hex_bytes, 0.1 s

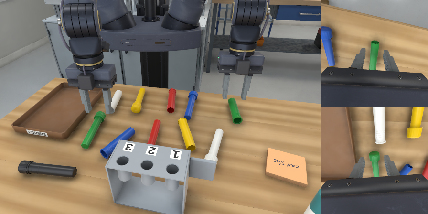R -176 345 488, -1 100 -6, 99 0 -12, 46. L 208 346 545, -1 99 -12, 99 0 -11, 42. Camera 389, -1 58 82, 100 2 0

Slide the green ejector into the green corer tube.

8047FC86480080080094380A8028658008008009D6
